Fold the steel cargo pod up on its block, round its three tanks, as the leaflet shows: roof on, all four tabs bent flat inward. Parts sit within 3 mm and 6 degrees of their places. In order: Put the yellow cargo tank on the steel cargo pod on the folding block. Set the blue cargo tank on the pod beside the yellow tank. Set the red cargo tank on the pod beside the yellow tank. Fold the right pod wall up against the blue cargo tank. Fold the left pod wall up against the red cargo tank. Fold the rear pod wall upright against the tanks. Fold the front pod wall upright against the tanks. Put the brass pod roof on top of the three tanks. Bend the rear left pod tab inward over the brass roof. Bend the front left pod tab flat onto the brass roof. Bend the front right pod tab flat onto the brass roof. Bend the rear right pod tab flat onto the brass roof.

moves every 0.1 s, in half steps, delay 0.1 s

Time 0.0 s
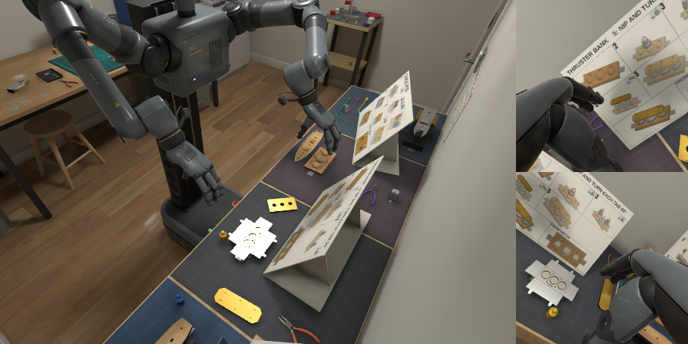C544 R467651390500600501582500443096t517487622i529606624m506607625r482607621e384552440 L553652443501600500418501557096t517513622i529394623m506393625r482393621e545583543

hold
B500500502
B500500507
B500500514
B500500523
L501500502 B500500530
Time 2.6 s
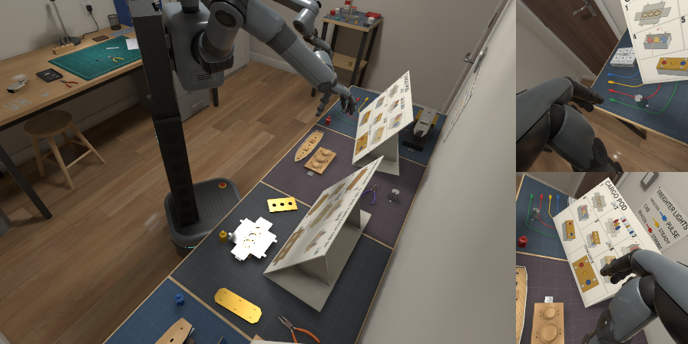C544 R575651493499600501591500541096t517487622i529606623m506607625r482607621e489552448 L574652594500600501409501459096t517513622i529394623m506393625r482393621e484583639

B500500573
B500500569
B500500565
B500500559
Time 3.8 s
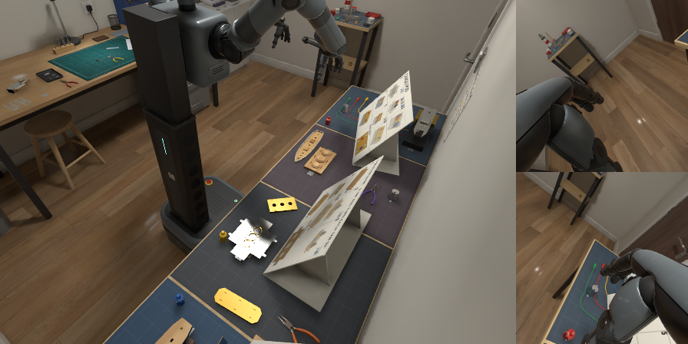C544 R579651565499600500562500579096t517487622i529606623m506607625r482607621e524552485 L531652654500600501438501421096t517513622i529394623m506393625r482393621e430583653

B497500502
B489500500
B477500499
R495496494 B466500499
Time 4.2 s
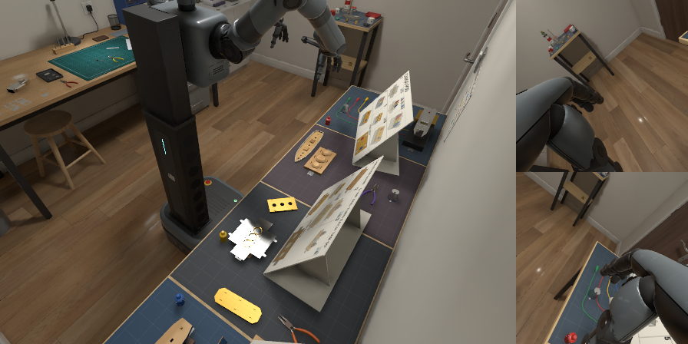C544 R578651565499600500561501579096t517487622i529606623m506607625r482607621e523552484 L530652654500600500439500421096t517513622i529394623m506393625r482393621e429583651

B457500499
B448500499
B441500499
L498498499 B437500499
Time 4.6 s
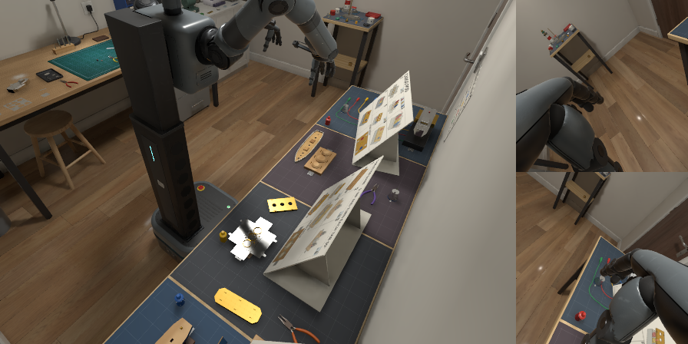C544 R566651550499600500561500579096t517487622i529606623m506607625r482607621e512552470 L519652639500600501439500421096t517513622i529394623m506393625r482393621e418583637

B434500500
B433500500
B435500500
B438500499
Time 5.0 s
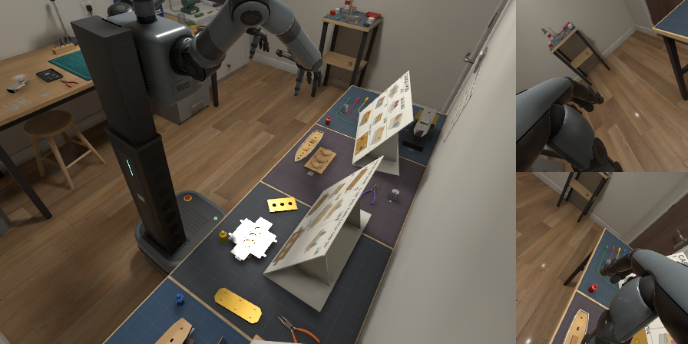C544 R549651528499600500561500579096t517487622i529606623m506607625r482607621e495552448 L502652617500600501439501421096t517513622i529394623m506393625r482393621e401583615

B443500499
B451500499
B460500500
B470500500
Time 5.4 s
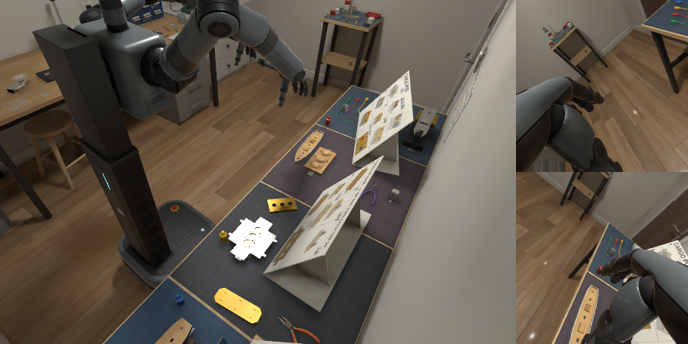C544 R534650508499600501562500579096t517487622i529606623m506607625r482607621e480552428 L486651597500600501438501421096t517513622i529394623m506393625r482393621e386583595

B481500500
hold
B499500497
B500500491
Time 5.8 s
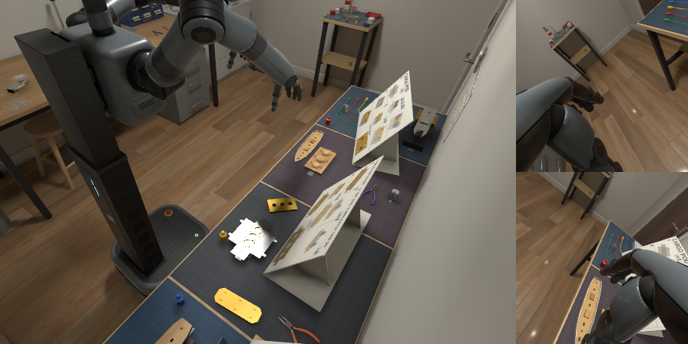C544 R528650500499600501562500579096t517487622i529606623m506607625r482607621e474552421 L481651590500600501438501421096t517513622i529394623m506393625r482393621e380583588

B500500482
B500500474
R498498493 L500496494 B500500467
B500500461
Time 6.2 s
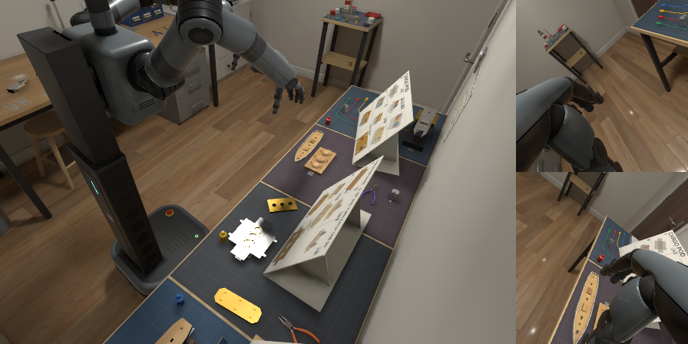C544 R530651493499600500566500575096t517487622i529606623m506607625r482607621e470552414 L488652585500600501434501425096t517513622i529394623m506393625r482393621e389583588

L502500499 B500500456
R502502501 B500500450
R501500498 B500500445
B500500439
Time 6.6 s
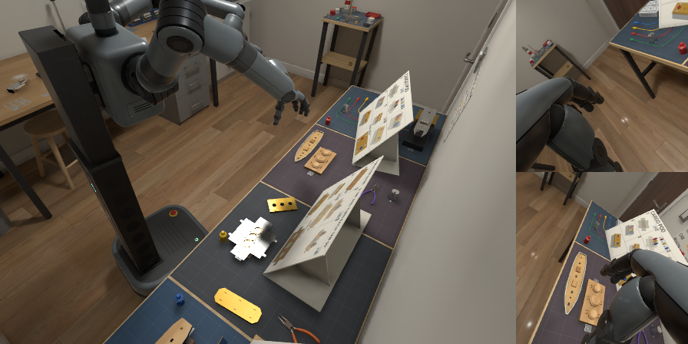C544 R531651475499600501574500567096t517487622i529606623m506607625r482607621e464552405 L500652571500600501426501433096t517513622i529394623m506393625r482393621e401583586

B500500434
L501500498 B500500429
L501500498 B500500425
B500500423
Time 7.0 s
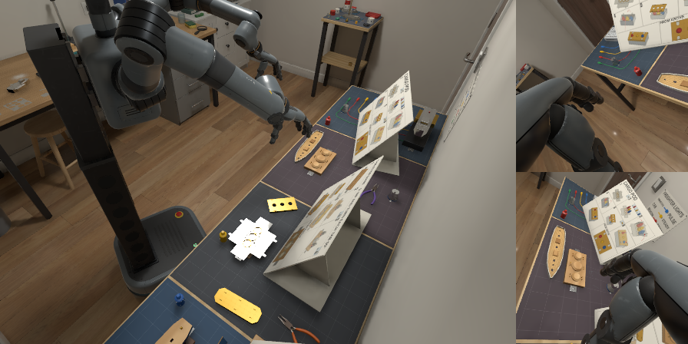C544 R529651445499600501586500551096t517487622i529606623m506607625r482607621e449552390 L517652546500600501414501449096t517513622i529394623m506393625r482393621e422583580

B500500419
B500500416
B500500414
R499500498 B500500414
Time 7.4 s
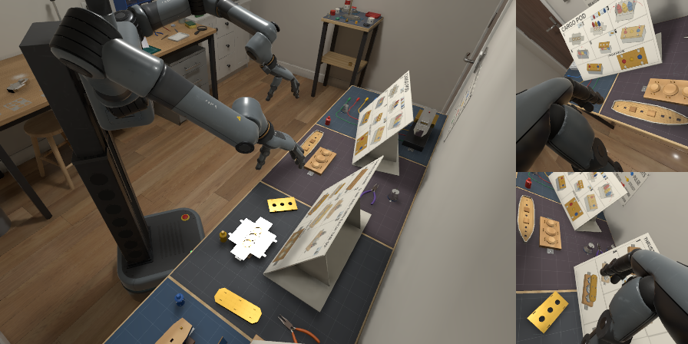C544 R518651411500600501595500530096t517487622i529606623m506607625r482607621e428552376 L530652511500600501405501470096t517513622i529394623m506393625r482393621e446583567

B500500413
B500500414
R498498501 B500500414
B500500416
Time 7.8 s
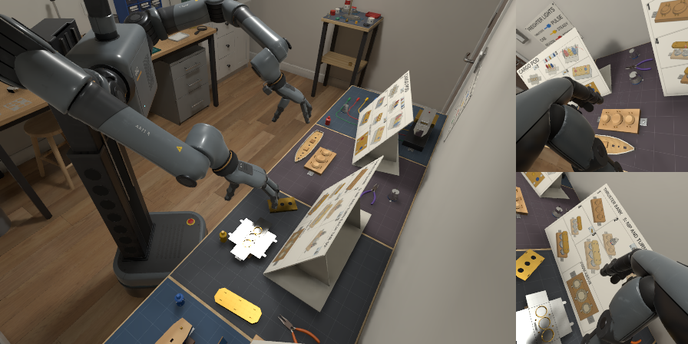C544 R498651378500600501600500504096t517487622i529606623m506607625r482607621e401553367 L535652472501600501400501496096t517513622i529394623m506393625r482393621e468583547

B500500419
B500500421
B500500424
B500500427
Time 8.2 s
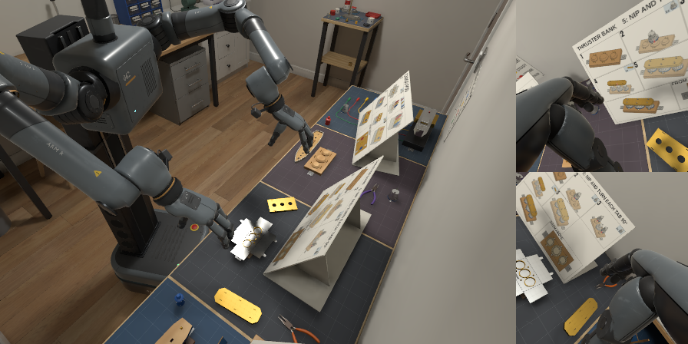C544 R471651352500600501598500480096t517487622i529606623m506607625r482607621e375552365 L530652434501600500402501520096t517513622i529394623m506393625r482393621e484583523

B500500433
B500500438
R501500502 B500500443
L501500502 B500500448
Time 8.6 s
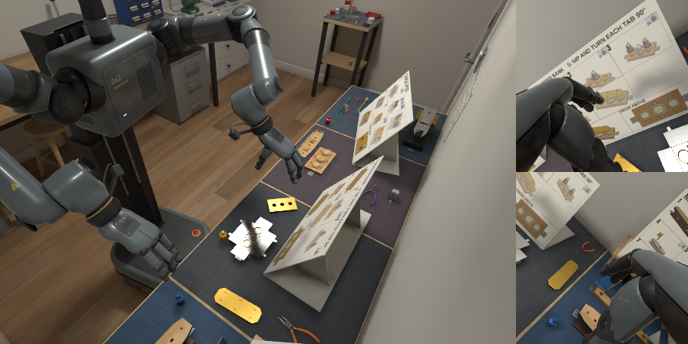C544 R442651334500600501591500458096t517487622i529606623m506607625r482607621e349552370 L518652401501600500409501542096t517513622i529394623m506393625r482393621e493583496

B500500454
R502498501 B500500460
B500500467
L501500502 B500500474
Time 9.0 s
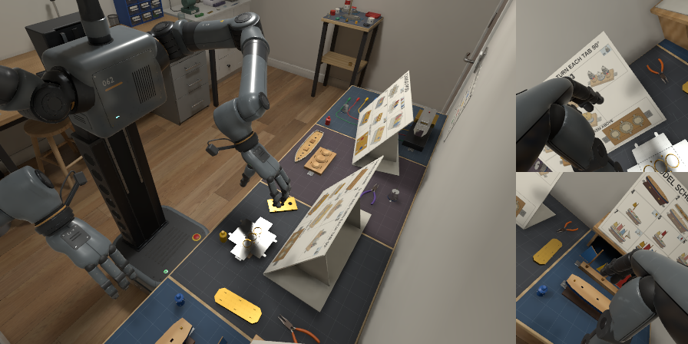C544 R425651328501600501585500448096t517487622i529606623m506607625r482607621e339552373 L508652385501600500415501552096t517513622i529394623m506393625r482393621e495583485

B500500481
R501500502 L501500502 B500500488
R503500503 L501500502
L501500502
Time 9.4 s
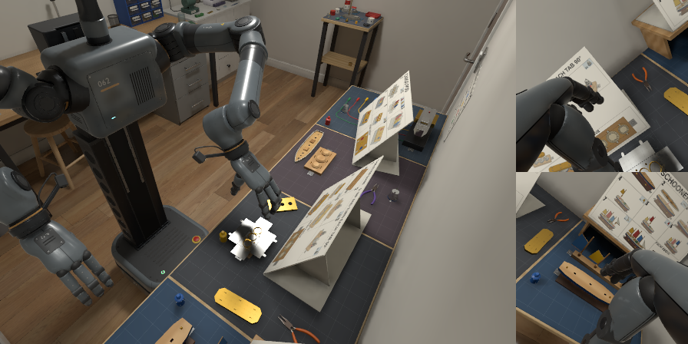C544 R416651326501600501582500442096t517487622i529606623m506607625r482607621e333552376 L502652377501600500418501557096t517513622i529394623m506393625r482393621e495583478

hold
hold
hold
hold
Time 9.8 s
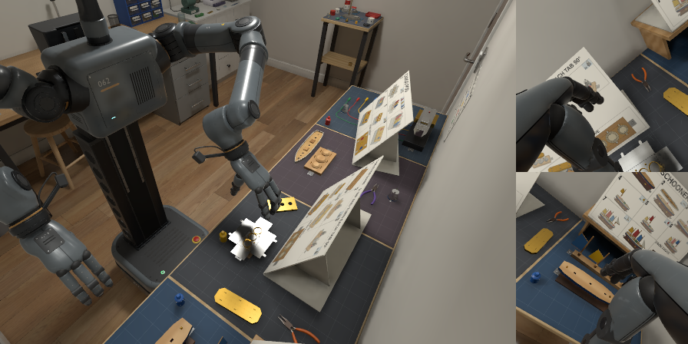C544 R416651326500600501582500442096t517487622i529606623m506607625r482607621e333552376 L503652378501600500418501558096t517513622i529394623m506393625r482393621e496583478

R500502500 L500502500
R500512500e500512500 L500512500e500512500
R500526500e500526500 L500526500e500526500
R500538500e500538500 L500540500e500538500
R500548500e501544496 L500548500e500544500
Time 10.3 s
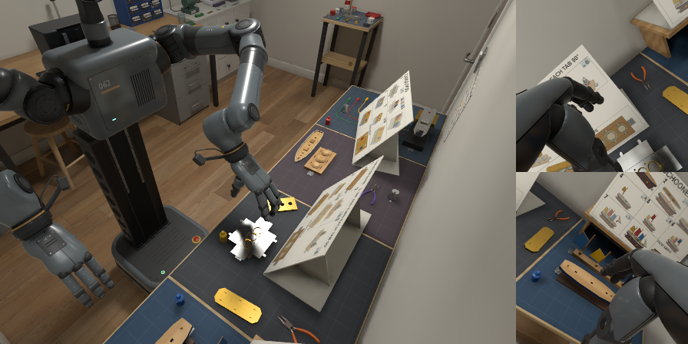C544 R416654326500600501582500442096t517487622i529606623m506607625r482607621e333555376 L503655378501600500418501557096t517513622i529394623m506393625r482393621e496586478

R500552500e502546494 L500552500e501546498
R500546500e501542498 L500546500e500544500
R500540500e500540500 L500540500e500542500
R499538502e500540500 L499538502e500540500
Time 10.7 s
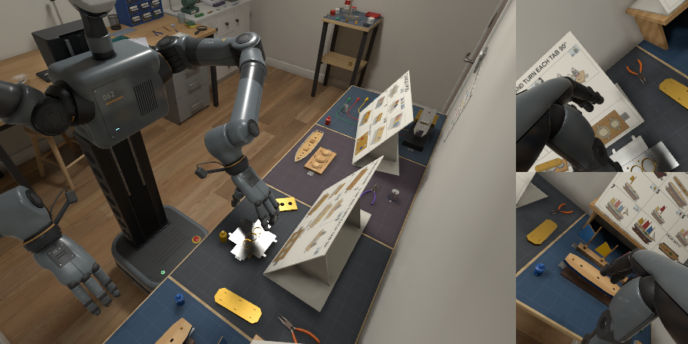C544 R416664326501600501582500443096t517487622i529606623m506607625r482607621e334564375 L503665378501600500418501557096t517513622i529394623m506393625r482393621e496595478

R499538502e500540500 L499538502e500540500
R500538500e499538502 L500538500e500538500
R500540500e500540500 L500540500e500540500
R500538500e500540500 L500538500e500540500
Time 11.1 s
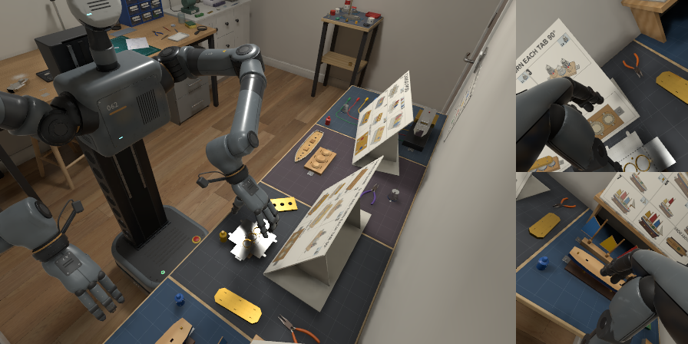C544 R416674326500600501582500443096t517487622i529606623m506607625r482607621e334575375 L503675378501600500418501557096t517513622i529394623m506393625r482393621e496606478

R500538500e500540500 L500538500e500538500
R500536500e499538502 L500536500e500538500
R500528500e498536508 L500528500e499536502
R500514500e498524508 L500514500e499522502
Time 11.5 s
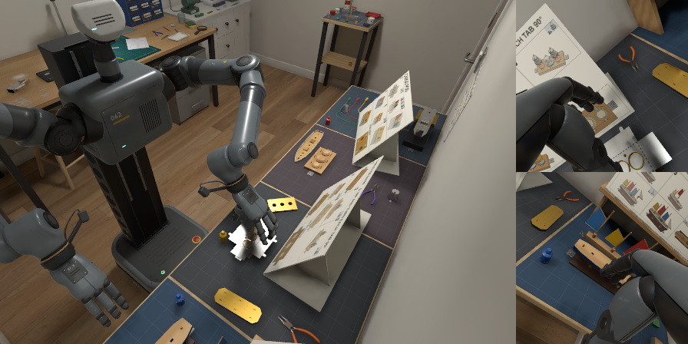C544 R416681326500600501582500442096t517487622i529606623m506607625r482607621e334582375 L503682378501600500418501557096t517513622i529394623m506393625r482393621e496612478

hold
hold
hold
hold
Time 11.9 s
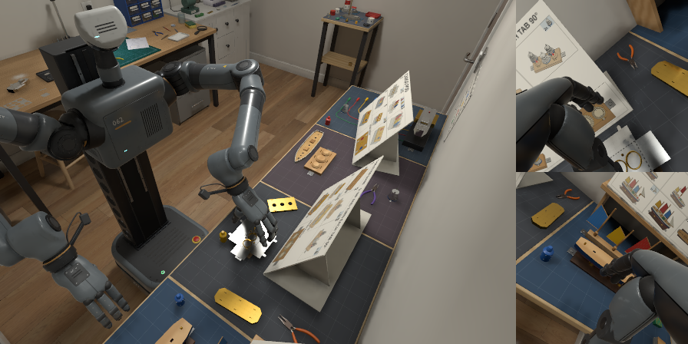C544 R416683326500600501582500442096t517487622i529606623m506607625r482607621e333584376 L503684378501600500418501557096t517513622i529394623m506393625r482393621e495615478

hold
hold
L494502500499500504500
L484506499497498512500
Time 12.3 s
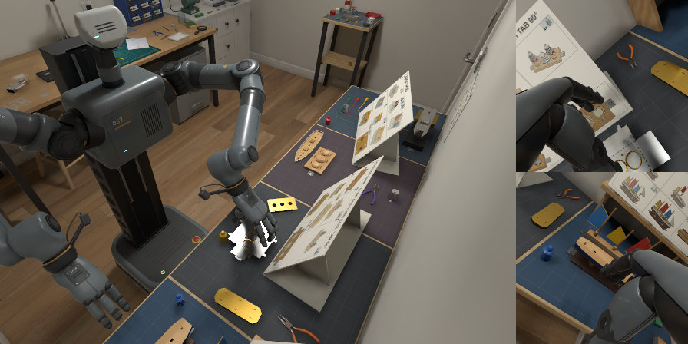C544 R416683326500600501582500442096t517487622i529606623m506607625r482607621e333584376 L503684378501600500418501557096t517513622i529394623m506393625r482393621e495615478

L473510498495496517500e503504505
L461512497493496523500e501502502
L451512496493494529500e503504505
L443510496491492537500e505510506
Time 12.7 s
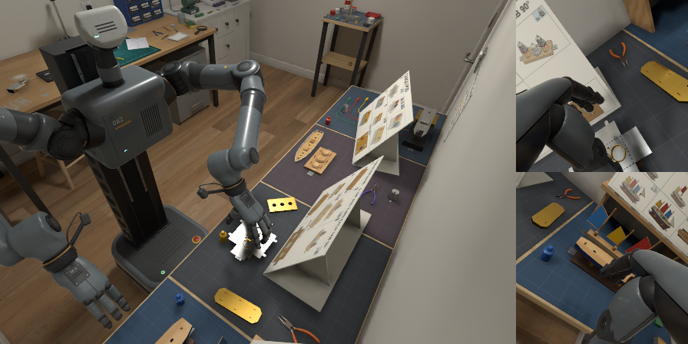C544 R416683326500600501582500442096t517487622i529606623m506607625r482607621e333584376 L497686377489599496417493556096t517513622i529394623m506393625r482393621e496616479

L437506496490490543500e506512508
L431500494488486549500e507512512
L426492489486482554500e507514512
L425484486486478561500e508518515
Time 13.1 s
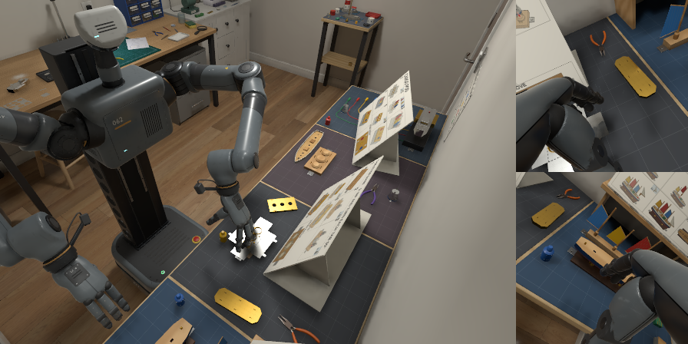C544 R416683326500600501582500442096t517487622i529606623m506607625r482607621e333584376 L482687375460591487419471551096t517513622i529394623m506393625r482393621e497618480

L427474485487474565500e508518515
L435462481487468571500e508520515
L444454477489464574500e509520519
L459446476490460576500e508518521
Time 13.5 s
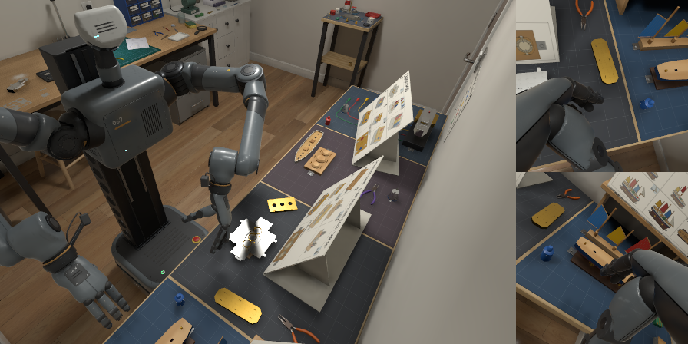C544 R416683326500600501582500442096t517487622i529606623m506607625r482607621e333584376 L465681371428561468431440540096t517513622i529394623m506393625r482393621e499621483

L477440472493454581500e508524521
L497438468496450584500e508526521
L520440466498446585500e508524523
L541446466502442586500e508524523
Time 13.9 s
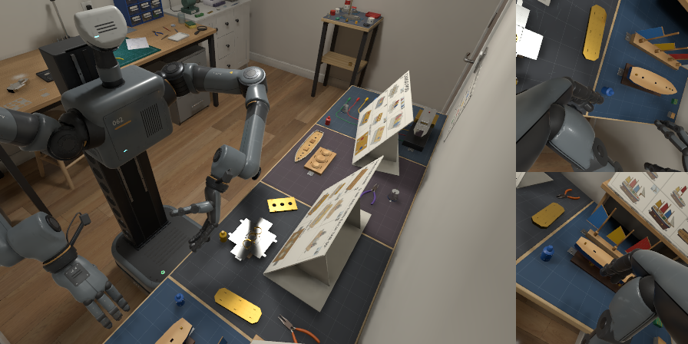C544 R416683326500600501582500442096t517487622i529606623m506607625r482607621e333584376 L459666364421512440465410527096t517513622i529394623m506393625r482393621e500625487

L562450466505436589500e508524523
L578452469508434592500e506522521
L589464472511432597500e506524516
L597478481513430598500e504522516
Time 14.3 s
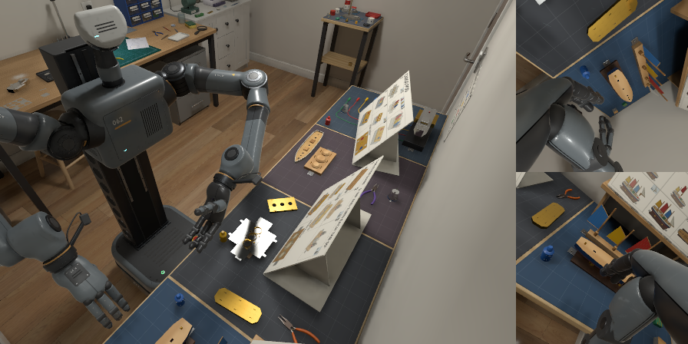C544 R416683326500600501582500442096t517487622i529606623m506607625r482607621e333584376 L473654356462475411518404519096t517513622i529394623m506393625r482393621e501630491

L600498492517430599500e504518516
L595522503521432598500
L583544516524436595500
L567564526527440593500e501520511
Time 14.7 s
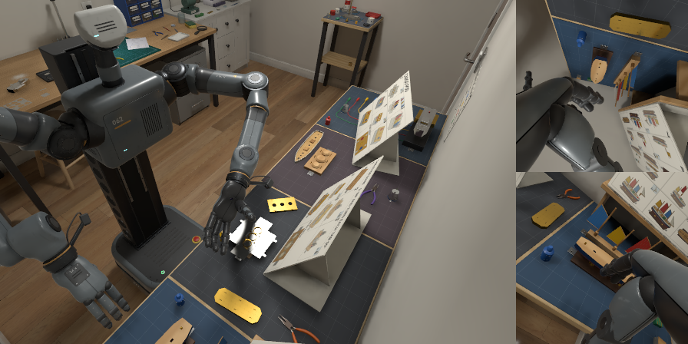C544 R416683326500600501582500442096t517487622i529606623m506607625r482607621e333584376 L496653353529483406568434532096t517513622i529394623m506393625r482393621e502633493

Re499502502 L548574535530444590500e500520513
L525582543533448587500e501516511
L506586550537452582500e500516513
L489574551536456577500
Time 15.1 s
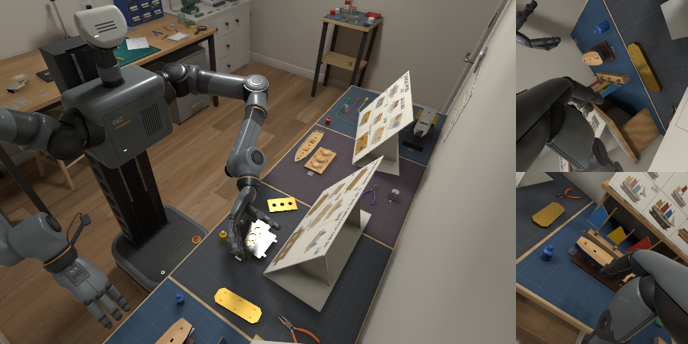C544 R416683326500600501582500442096t517487622i529606623m506607625r482607621e333585376 L508671361560535428580477556096t517513622i529394623m506393625r482393621e502637496

L473566550535460573500
L461550549535464566500e500504506
L451538546534468560500e499510502
L448524543532472555500e499508502
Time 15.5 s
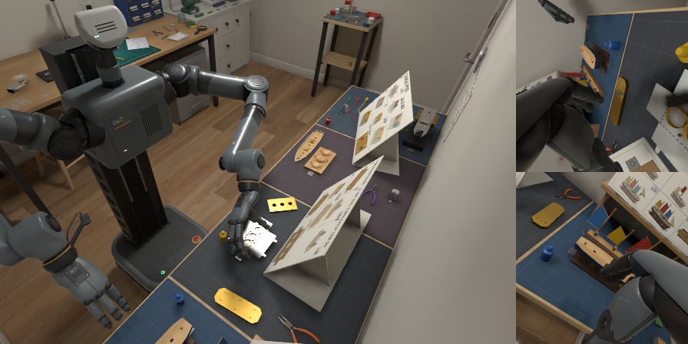C544 R416683326500600501582500442096t517487622i529606623m506607625r482607621e333584376 L503687373545580460565501576096t517513622i529394623m506393625r482393621e502639498

L444512540530476548500e500502500
L450506535527480541500e500504500
L456500531525484535500e499504496
L461498526521488529500
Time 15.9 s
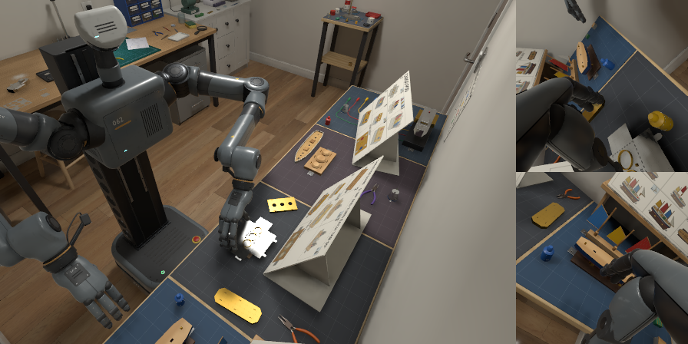C544 R416683326500600501582500442096t517487622i529606623m506607625r482607621e333585376 L490691383517598486548504588096t517513622i529394623m506393625r482393621e502640499

L469498520517490522500
L480498513511494514500
L490496507506496508500
hold
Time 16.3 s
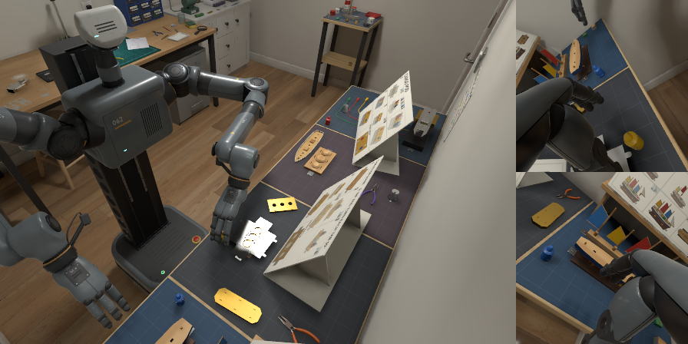C544 R416683326500600501582500442096t517487622i529606623m506607625r482607621e333584376 L483691388501600499541500591096t517513622i529394623m506393625r482393621e502640498

L500500500500500500500
hold
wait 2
R504498501499500498500
R511490499497498495500
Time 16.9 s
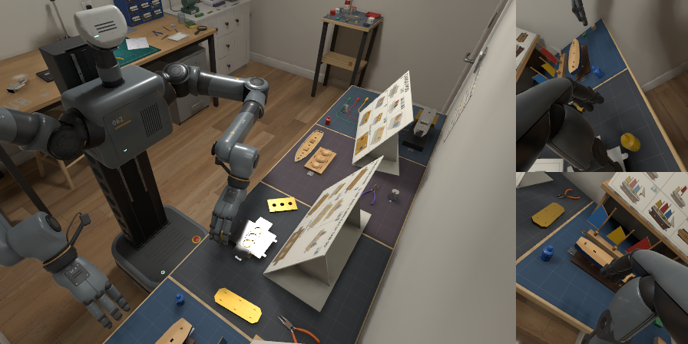C544 R416683326500600501582500442096t517487622i529606623m506607625r482607621e333584376 L482691388500600500540500592096t517513622i529394623m506393625r482393621e502640498

R522482496495498488500
R533472493492498483500e490508497
R541464489491498481500e490510497
R544456484488500478500e485514495
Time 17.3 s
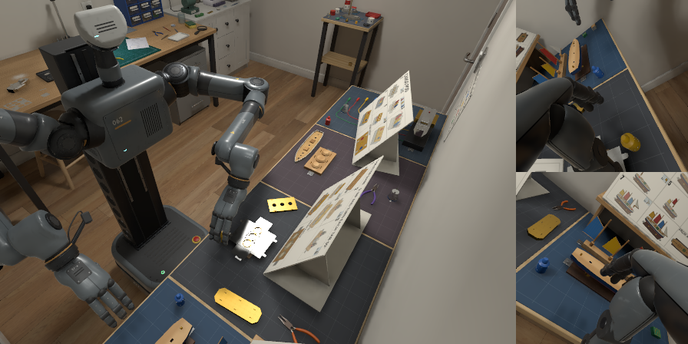C544 R421679325509600497582491444096t517487622i529606623m506607625r482607621e331586376 L482691388500600500540500592096t517513622i529394623m506393625r482393621e502640498

R545450480485502475500e479520492
R541446474483506474500e478522491
R535444466482510476500e478526489
R525450464482514482500e479528486
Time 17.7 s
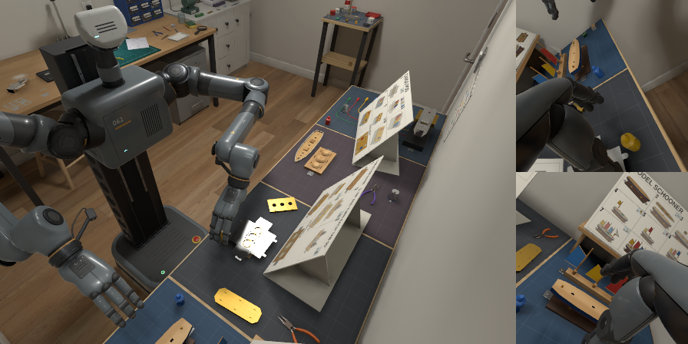C544 R431668320526596487578471444096t517487622i529606623m506607625r482607621e328589374 L482691388500600500540500592096t517513622i529394623m506393625r482393621e502640499

R516458465482516489500e482532482
R505474468486520498500e485534481
R497492474492520506500e487536480
R487510486497518516500e492536477
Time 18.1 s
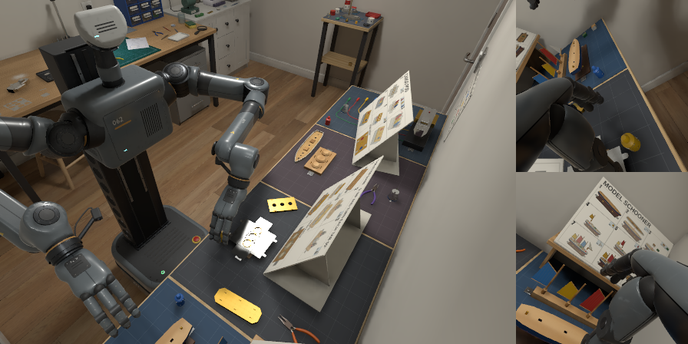C544 R435659312531591472568458440096t517487622i529606623m506607625r482607621e324595371 L482691388500600500540500592096t517513622i529394623m506393625r482393621e502640499

R486526498503510526500e497536474
R498536508510498530500e508538467
R514538510512484529500e516542461
R530534513513474527500
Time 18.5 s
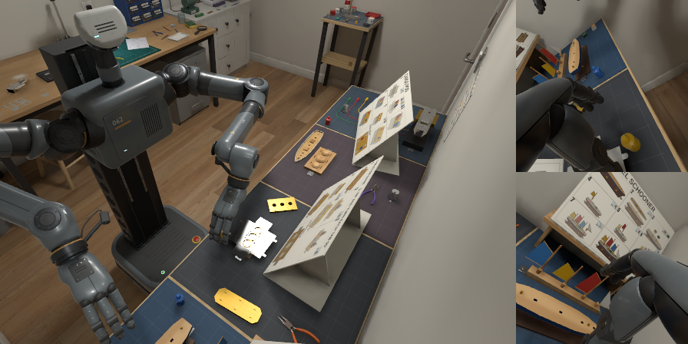C544 R432664311514595473570471434096t517487622i529606623m506607625r482607621e324603365 L482691388500600500540500592096t517513622i529394623m506393625r482393621e502640498

R538530519512468522500 L500500500
R542528529513464519500
R544524536513460514500
R544520542512458510500
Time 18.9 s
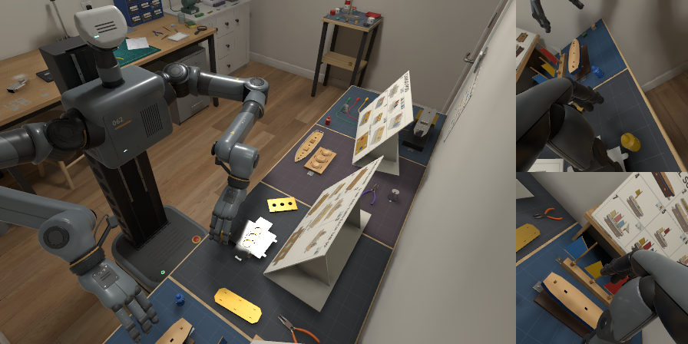C544 R441672317501599487588493454096t517487622i529606623m506607625r482607621e332614355 L482691388500600500540500592096t517513622i529394623m506393625r482393621e502640499

R543514544512460508500
R540512547511462505500
R535506544510464503500
R530504540508468500500
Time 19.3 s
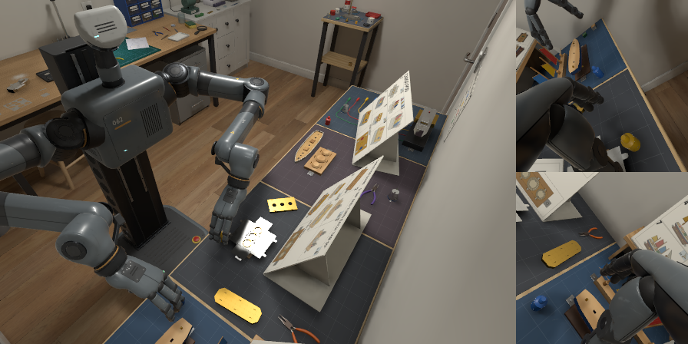C544 R449675325499600494598500478096t517487622i529606623m506607625r482607621e337619350 L482691388500600500540500592096t517513622i529394623m506393625r482393621e502640499

R525500535506474500500e522508490
R519502527504480499500
R513500519502488499500
R505500510502494499500
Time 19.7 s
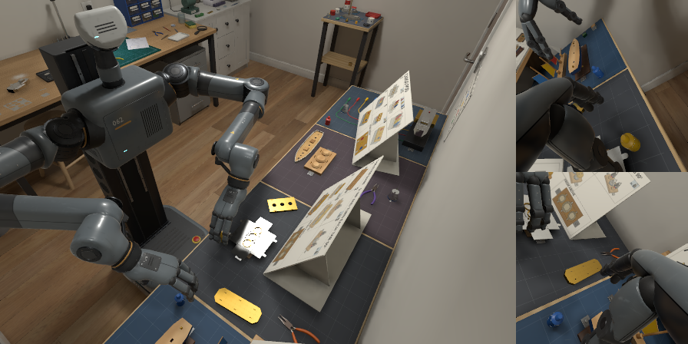C544 R454676333500600499600500499096t517487622i529606623m506607625r482607621e342622348 L482691388500600500540500592096t517513622i529394623m506393625r482393621e502640499

hold
hold
hold
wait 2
Lr500505501
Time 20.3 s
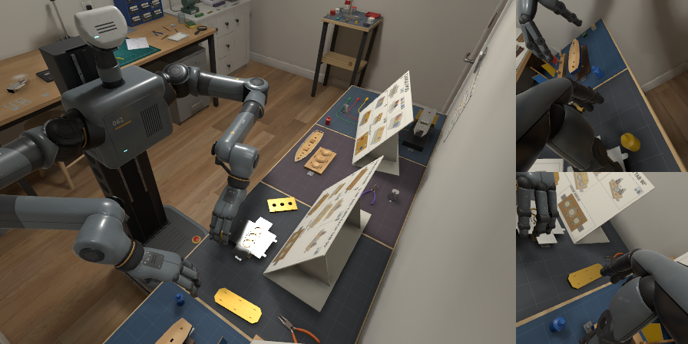C544 R455676334500600500600500501096t517487622i529606623m506607625r482607621e342622348 L482691388500600500540500592096t517513622i529394623m506393625r482393621e502640499

Lr502527499
Lr505559478
Lr504559453
Lr502536452
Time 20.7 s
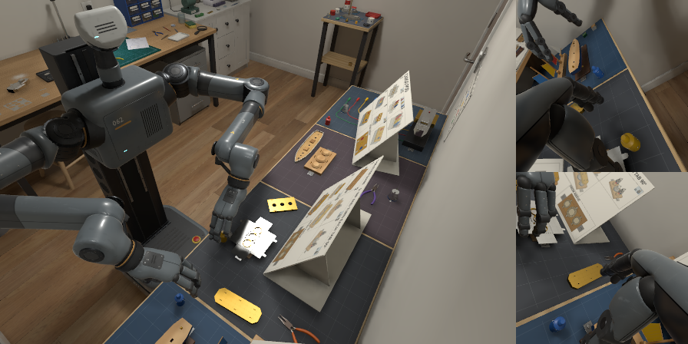C544 R455676334500600500600500501096t517487622i529606623m506607625r482607621e342622348 L482691388500600500540500592096t517513622i529394623m506393625r486439611e502640499

hold
Lr500501490
Lr500500494
hold
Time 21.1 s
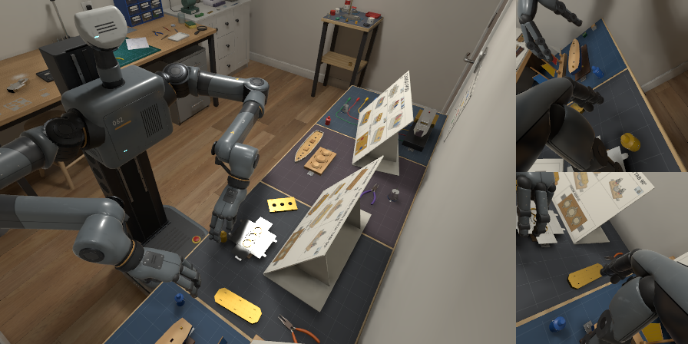C544 R455676334500600500600500501096t517487622i529606623m506607625r482607621e342622348 L482691388500600500540500592096t517513622i529394623m506393625r487460571e502640499

Rr500495501
Rr502473499
Rr505441478
Rr504441453
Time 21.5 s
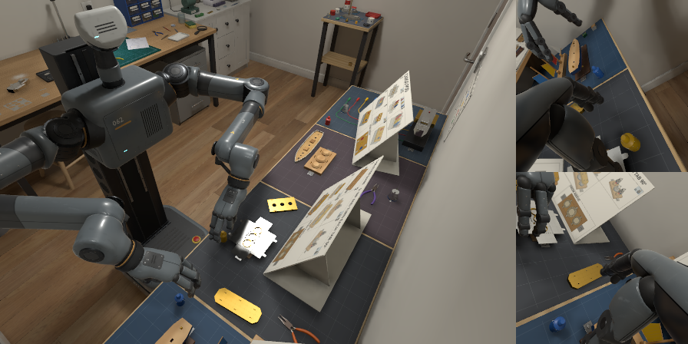C544 R455676334500600500600500501096t517487622i529606623m506607625r484589622e342622348 L482691388500600500540500592096t517513622i529394623m506393625r487460567e502640499

Rr502464448
hold
Rr500499490
Rr500500497
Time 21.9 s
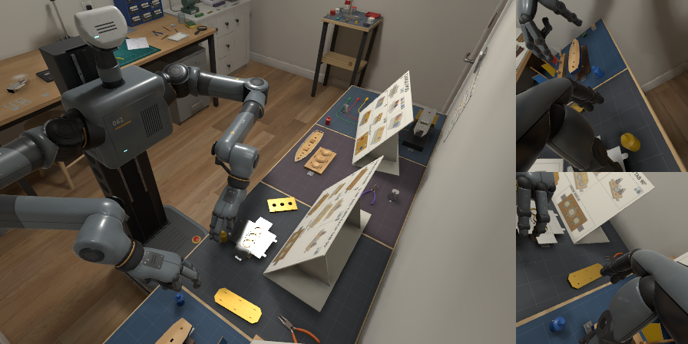C544 R455676334500600500600500501096t517487622i529606623m506607625r487540568e342622348 L482691388500600500540500592096t517513622i529394623m506393625r487460567e502640499

R500502500500496500500t500504501i500496501m500496500 L500500500500498500500t500496501i500504501m500504500
R500510500500488500500t500510502i499491501m500490500 L499500502500492500500t500490502i499509501m500510500
R502520501499480502500t500511501i499489501m500488500 L499500502500482500500t500489501i499511501m500512500
R502528501499474502500t500512501i499488500m500488500 L499500502500476500500t500488501i499512500m500512500
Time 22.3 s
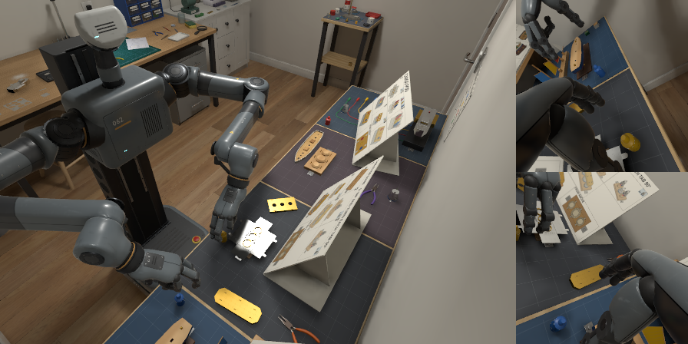C544 R455677334500600500600500507090t517494623i528599625m506600625r487540567e343622347 L482691388500600500536500593090t517506623i528401625m506400625r487460567e502640499

R502532501500468500500t500504500i500499500m500499500 L501500502500472500500t500498500i500501500m500501500
R502534501500466500500t500506500i500497500m500497500r500501499 L501500502500470500500t500494500i500503500m500503500r500500499
R502534501500466500500t500503500i500497500m500496500r500501500 L499500502500472500500t500497500i500503500m500504500r500500499
R502534501500466500500t500504500m500495500 L499500502500478500500t500496500m500505500r500499500
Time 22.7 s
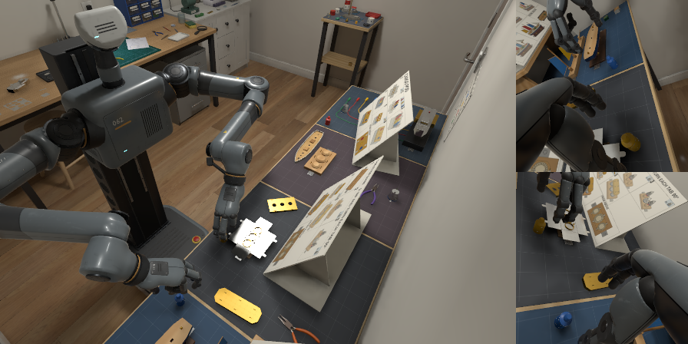C544 R455684334500600500595500531074t517502624i528593625m506594625r487540566e346627346 L482691389500600500516500599075t517498624i528407625m506406625r487460567e502640501

R502530501500468500500t500501500i500501500m500499500 L500498500500486500500t500499500i500499500m500501500r500500501
R502524501499476502500t500506500i500498500m500498500r500500499 Lt500494500i500502500m500502500r500500499
R499516502499484502500t499500500i500499500m500499500r500499500 Lt499500500i500499500m500501500r500501500
Rt500504500i500497500m500497500r500500499 Lt500496500i500503500m500503500r500500499
